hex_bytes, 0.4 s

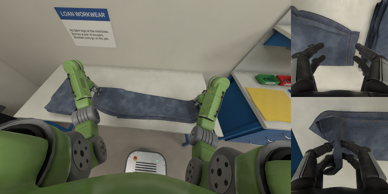R 396 647 357, 0 100 0, -100 0 9, 2, tips 18 -12 144, 18 6 143, -18 9 144, -18 -10 144. L -408 611 451, 0 100 0, -100 0 9, 76, tips 19 46 147, 18 -46 146, -18 -46 146, -18 46 146. Base. Camera 762, 0 83 57, 100 0 0

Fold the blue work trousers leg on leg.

7FD9626AD800800800FFF80080080080080080080080080080080080080080080080080080064E800800800800800800800800800800800800800800800
